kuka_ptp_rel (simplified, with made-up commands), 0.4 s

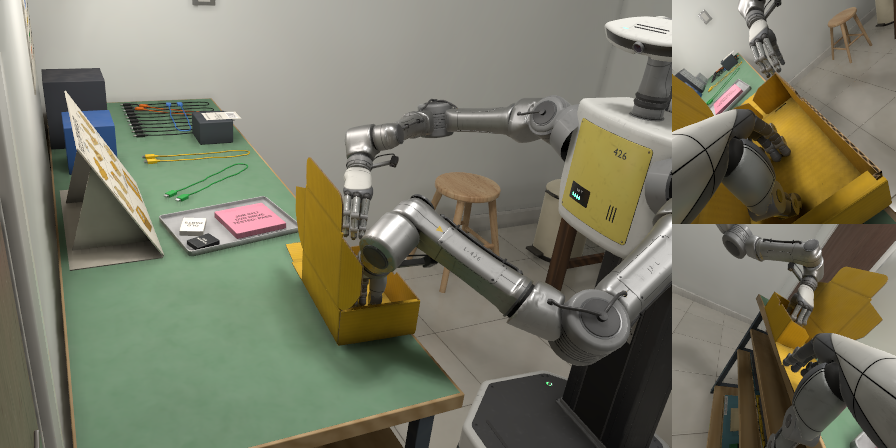R joints 30 71 -30 119 98 -48 -26, 572 -254 822, 9 26 -96, 41 87 27, 104, tips 9 -10 133, 25 113 135, 7 113 135, -11 113 132. L joints 58 31 -37 86 85 -83 -40, 681 66 818, 1 0 -100, 3 100 0, 50, tips 13 -17 134, 25 -83 135, 7 -84 135, -11 -84 131. Torso joints 589. Base. Camera 1107 1010 1510, -31 -84 -44, -95 32 7

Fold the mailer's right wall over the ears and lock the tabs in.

R: PTP_REL {A1 -14.75, A2 -8.28, A3 8.13, A4 -6.70, A5 14.22, A6 3.63, A7 -23.90}
L: PTP_REL {A1 0.03, A2 -0.05, A3 -0.01, A4 -0.22, A5 0.03, A6 0.00, A7 -0.14}
L: GRIP(54.7)
L: SET_middle({middle_x -0.3, middle_y 1.5, middle_z 0.1})
